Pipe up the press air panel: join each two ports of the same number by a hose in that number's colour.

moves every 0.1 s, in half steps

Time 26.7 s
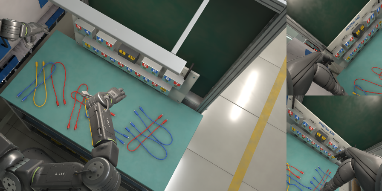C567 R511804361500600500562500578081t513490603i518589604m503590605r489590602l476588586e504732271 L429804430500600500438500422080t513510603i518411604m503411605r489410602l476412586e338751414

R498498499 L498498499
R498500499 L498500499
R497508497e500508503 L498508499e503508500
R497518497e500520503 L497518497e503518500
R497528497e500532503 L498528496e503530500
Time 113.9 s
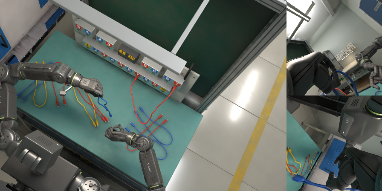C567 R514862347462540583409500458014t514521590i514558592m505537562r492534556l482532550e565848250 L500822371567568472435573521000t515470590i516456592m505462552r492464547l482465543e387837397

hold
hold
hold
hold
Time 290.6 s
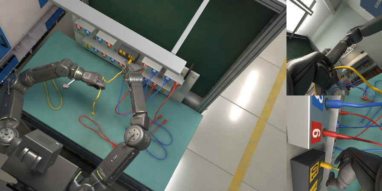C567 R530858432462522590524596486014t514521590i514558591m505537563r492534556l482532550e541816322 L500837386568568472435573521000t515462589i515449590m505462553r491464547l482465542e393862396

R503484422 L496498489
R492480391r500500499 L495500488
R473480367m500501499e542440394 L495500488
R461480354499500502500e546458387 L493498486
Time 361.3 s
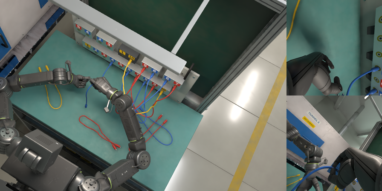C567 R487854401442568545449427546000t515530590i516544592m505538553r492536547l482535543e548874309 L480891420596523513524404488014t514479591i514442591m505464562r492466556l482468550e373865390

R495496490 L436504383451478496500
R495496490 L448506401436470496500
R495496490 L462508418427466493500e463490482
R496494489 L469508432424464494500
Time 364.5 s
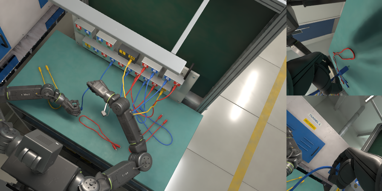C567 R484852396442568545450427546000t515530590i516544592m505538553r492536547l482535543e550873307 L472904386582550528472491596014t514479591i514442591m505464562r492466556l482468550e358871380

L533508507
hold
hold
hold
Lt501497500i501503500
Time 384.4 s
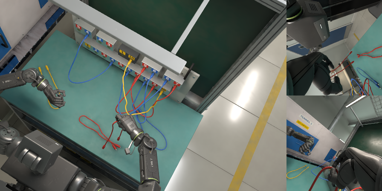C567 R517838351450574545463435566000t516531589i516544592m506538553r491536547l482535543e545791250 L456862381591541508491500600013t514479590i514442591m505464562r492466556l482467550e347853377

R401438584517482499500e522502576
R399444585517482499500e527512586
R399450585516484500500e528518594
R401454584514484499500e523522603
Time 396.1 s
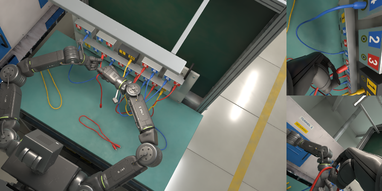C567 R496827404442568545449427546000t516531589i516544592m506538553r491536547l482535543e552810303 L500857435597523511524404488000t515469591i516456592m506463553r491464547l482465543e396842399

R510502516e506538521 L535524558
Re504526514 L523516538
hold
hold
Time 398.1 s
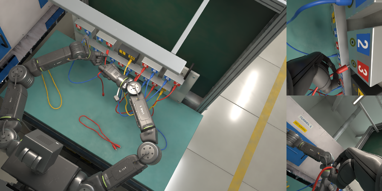C567 R497827406442568545449427546000t516531589i516544592m506538553r491536547l482535543e553815305 L505860443597522512524404487000t515470591i517456592m506462552r491463546l482465543e404843399

hold
hold
hold
hold
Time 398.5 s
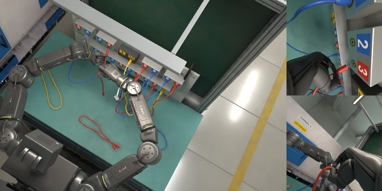C567 R497827406442568545449427546000t516531589i516544592m506538553r491536547l482535543e553815305 L505860443597522512524404487000t515470591i517456592m506462552r491463546l482465543e404843399

hold
hold
hold
hold
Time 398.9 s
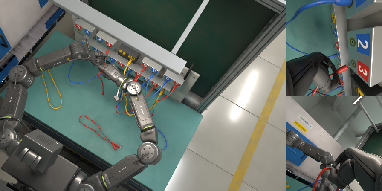C567 R497827406442568545449427546000t516531589i516544592m506538553r491536547l482535543e553815305 L505860443597522512524404487000t515470591i517456592m506462552r491463546l482465543e404843399

hold
hold
L499496504
L502494510
L502494513
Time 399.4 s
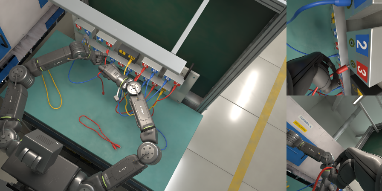C567 R497827406442568545449427546000t516531589i516544592m506538553r491536547l482535543e553815305 L505860444597522512524404487000t515470591i517456592m506462552r491463546l482465543e405843399

L504496508
L502498507
L500496506
L495494506
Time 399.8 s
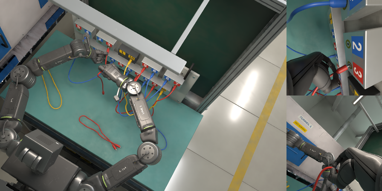C567 R497827406442568545449427546000t516531589i516544592m506538553r491536547l482535543e553815305 L506860446597522512524404487000t515470591i517456592m506462552r491463546l482465543e406842398

L486492507
L481490507t501486492i502513491r500500501
L481488510t502484490i503515489
L490492515t502482488i503517487
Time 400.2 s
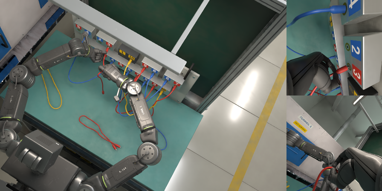C567 R498827406442568545449427546000t516531589i516544592m506538553r491536547l482535543e553815305 L503858447597523512524404486000t515470591i516456592m506462552r491463547l482465543e405842399

L500496518t503480487i504519485
L509498523t503478485i505520483
L513500522t503477484i505521482
L512498520
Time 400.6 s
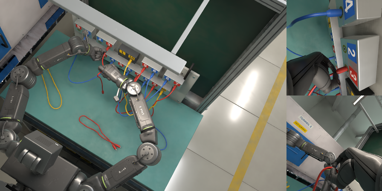C567 R497827405442568545449427545000t516531589i516544592m506538553r491536547l482535543e553815306 L504858449597523511524404487000t514469591i516456592m506462552r491463547l482465543e408842398

L510498513
L504498514t504478484
L501498517
L501502517
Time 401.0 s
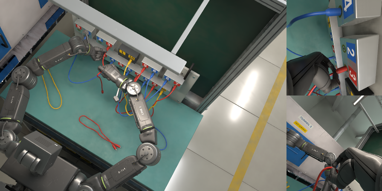C567 R497827405442568545449427545000t516531589i516544592m506538553r491536547l482535543e553815306 L504858449597523511524404487000t514469591i516455592m506462552r491463547l482465543e408842398

L504504514
L499502507
L496500502
L494498500
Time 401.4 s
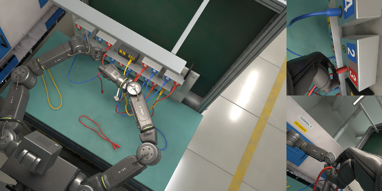C567 R497827406442568545449427546000t516531589i516544592m506538553r491536547l482535543e553815306 L504858449597522512524404486000t514469591i516455592m506462552r491463547l482465543e408842398

hold
hold
hold
hold
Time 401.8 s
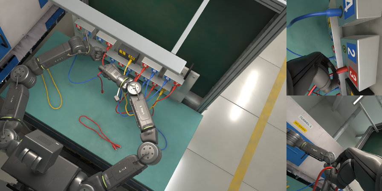C567 R498827406442568545449427546000t516531589i516544592m506538553r491536547l482535543e553815306 L504858449597522511524404487000t514469591i516455592m506462552r491463547l482465543e407842398

hold
Lt503479485i505520483m500501501
Lt502488493i503510491m500501504r500500501l501501502
Lt500502499i499495498m500501505r500502505l501502505
Lt500510500i499487499m500501508
Lt500512500i499486500
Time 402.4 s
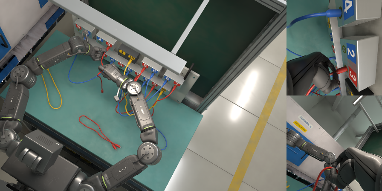C567 R498827406442568545449427546000t516531589i516544592m506538553r491536547l482535543e553815306 L504858449597522512524404487002t514471590i515451591m506463557r491465551l482467547e407842398

Lt500510500i499490501r500500502
Lt500503500i500497500m500500502r500500502l500500501
Ll500500501
Li500501500r500500502l500500501
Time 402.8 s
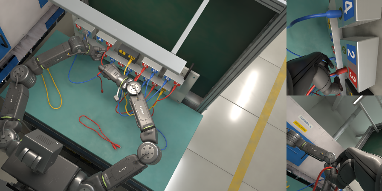C567 R497827406442568545449427546000t516531589i516544592m506538553r491536547l482535543e553815305 L503858449597522512524404487014t514479591i515442591m506464562r491465554l482467548e406842398

Ll500500501
Ll500500501
Lr500501501
R498498496 L491496495
R496498492 L471492491
R495498490 L443486478
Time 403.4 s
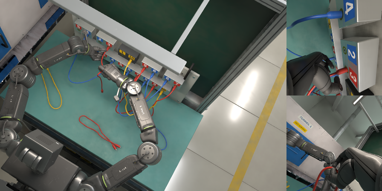C567 R497827406442568545449427546000t516531589i516544592m506538553r491536547l482535543e553815305 L502858449597522512524404487014t514479591i515442591m506464562r492466555l482467550e405842399

R492498488 L418482449
R490498487 L401478419
R492498485 L391478393
R493498484 L393484379493498499500
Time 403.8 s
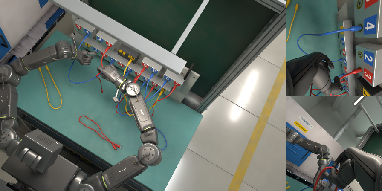C567 R496827404442568545449427546000t516531589i516544592m506538553r491536547l482535543e554815304 L487854438597522513524404486014t514479591i515442591m506464562r492466555l482467550e385842397

R493500484t500511495i503487491 L405500370477492496500
R493500486t500507497i502491494 L427520373457484492500
R495500488t500506498i502492495 L455542386437476488500
R495500488 L483556405425470487500
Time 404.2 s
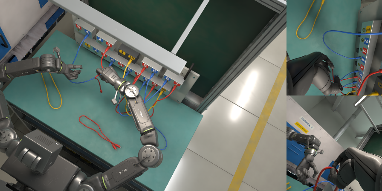C567 R495827402442568545449427546000t516530590i516544593m506538553r491536547l482535543e555815303 L473857417596521517520402507014t514479591i515442591m506464562r492466555l482467550e367844392

R494498485 L505566423419468484500e481526489
R494498485 L516568435418466486500
R493498484 L522568440416466484500
R492498485 L525568443416466484500
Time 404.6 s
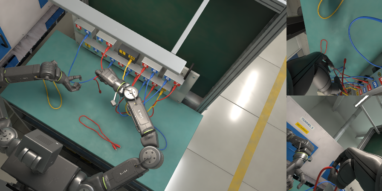C567 R494827400442568545450427546000t516530590i516544593m506538553r491536547l482535543e556814301 L474868406594523526505416554014t514479591i515442591m506464562r492466555l482467550e364849390

R492498485 L525568443418466483500
R493498486 L525568445419466484500
R494500485 L524566447420466483500
R494500485 L523562451426468485500
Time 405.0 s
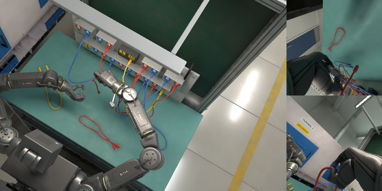C567 R493827398442568545449427546000t516530590i516544593m506538553r491536547l482535543e556814300 L479880397590529533484452586014t514479591i515442591m506464562r492466555l482467550e364856389

R495498488 L516550459439474488500
R495498490 L513536469457482492500
L505518481475490495500
hold
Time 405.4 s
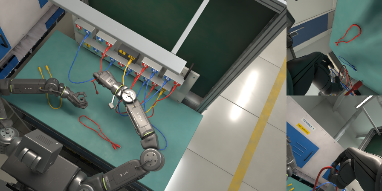C567 R492827397442568545449427546000t516530590i516544593m506538553r491536547l482535543e556814299 L481888392587534535470481593014t514479591i515442591m506464562r492466555l482467550e364862387

hold
hold
hold
hold
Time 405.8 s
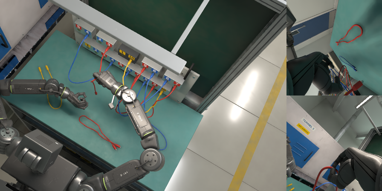C567 R492827397442568545449427546000t516530590i516544593m506538553r491536547l482535543e556814299 L481888391587534535469482593014t514479591i515442591m506464562r492466555l482467550e364862387

R500498494
hold
hold
hold
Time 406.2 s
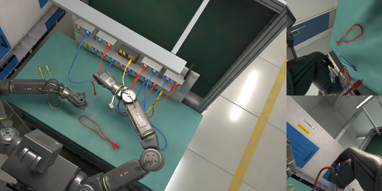C567 R492827396442568545449427546000t516530590i516544593m506538553r491536547l482535543e556814298 L481888392587534535469482593014t514479591i515442591m506464562r492466555l482467550e364862387

hold
hold
hold
hold
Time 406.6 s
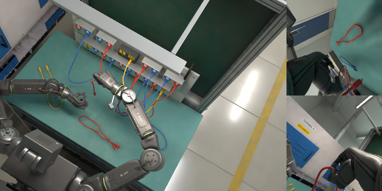C567 R492827396442568545449427546000t516530590i516544593m506538553r491536547l482535543e556814298 L481888392587534535469482593014t514479591i515442591m506464562r492466555l482467550e364862387

hold
hold
hold
hold
hold
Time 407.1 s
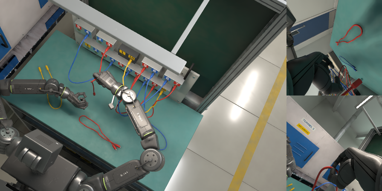C567 R492827396442568545449427546000t516530590i516544593m506538553r491536547l482535543e556814298 L481888392587534535469482593014t514479591i515442591m506464562r492466555l482467550e364862387

L510506519503500500500
L521514541506500500500
L532518555507500498500
Ri502491494 L537518555507500498500
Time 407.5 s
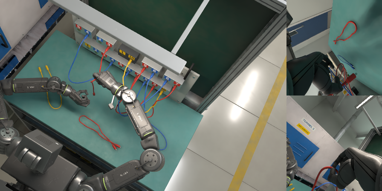C567 R492827396442568545449427546000t516530590i516544593m506538553r491536547l482535543e556814298 L484890397588533536470480593014t514479591i515442591m506464562r492466555l482467550e367864388

L542512540
L541504526
L529498512
hold
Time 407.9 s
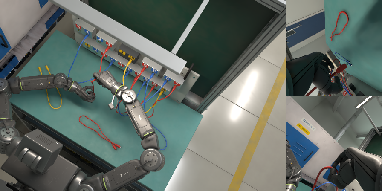C567 R492827396442568545449427546000t516530590i516544593m506538553r491536547l482535543e556814298 L491891403588532536470479593014t514479591i515442591m506464562r492466555l482467550e375867390

hold
hold
Lt500497500i500503500
L500498497t500495500i500505500
hold
